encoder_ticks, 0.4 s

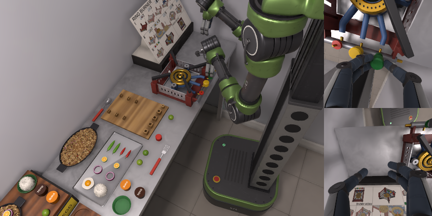R joints 13 -10 130 -42 -107 -113, 361 -360 1069, 4 -1 -100, 13 99 -1, 44, tips 0 -32 145, 12 30 146, -12 30 147. L joints -56 -1 104 20 -72 146, 291 -151 966, 0 5 -100, 1 -100 -5, 23, tips 0 20 145, 12 -18 146, -12 -21 147. Torso joints 786. Base. Camera 134 847 2011, 26 -54 -80, -95 -31 -9
2198,1933,3532,1566,828,766,44,0,-32,145,12,30,146,-12,30,147,1407,2040,3228,2275,1231,3708,23,0,20,145,12,-18,146,-12,-21,147,786,0,0,2048

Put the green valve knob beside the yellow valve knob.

2197,1934,3532,1566,827,767,44,0,-32,145,12,30,146,-12,31,146,1409,2056,3213,2280,1210,3715,8,0,8,141,12,-10,143,-12,-8,143,786,0,0,2048
